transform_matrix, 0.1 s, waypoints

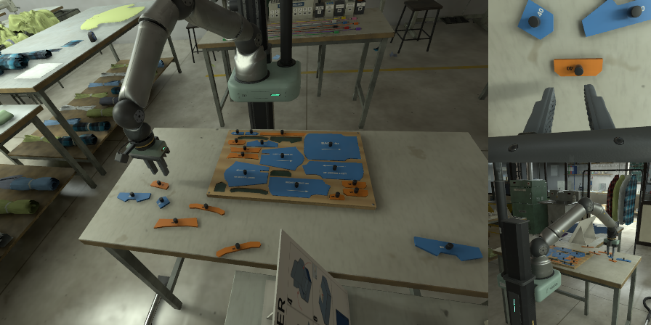R 624 -220 60, -1 0 -100, -11 -99 0, 33. Base. Camera 1104 217 616, -68 -21 -71, -17 98 -12
matrix: 0.994 -0.107 -0.006 0.624 -0.107 -0.994 0.003 -0.220 -0.006 -0.002 -1.000 0.060; gripper: 0.033
base: 0.000 0.000 0.000

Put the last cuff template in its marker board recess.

matrix: 1.000 0.011 0.003 0.638 0.011 -1.000 -0.005 -0.235 0.003 0.005 -1.000 0.052
